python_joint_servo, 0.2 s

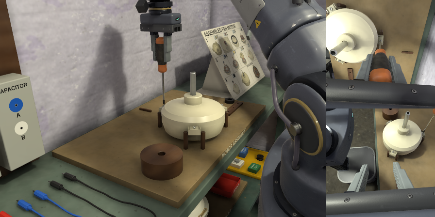R joints 72 9 37 97 15 90 -127, 330 -342 277, 1 70 -71, 100 0 1, 46. L joints -43 63 -17 44 -2 85 123, 538 -118 235, 0 0 -100, 100 -3 0, 29. Torso joints 542. Base. Camera 60 577 405, 53 -77 -37, -83 -56 -3
right.servo_j([1.253, 0.159, 0.638, 1.697, 0.256, 1.563, -2.218])
right.gripper.move(0.046)
left.servo_j([-0.756, 1.105, -0.293, 0.773, -0.026, 1.482, 2.142])
left.gripper.move(0.029)
torso.move(0.542)
base.move(0.000, 0.000, 0.000)

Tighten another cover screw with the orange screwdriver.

left.servo_j([-0.755, 1.104, -0.293, 0.783, -0.027, 1.472, 2.138])
left.gripper.move(0.000)
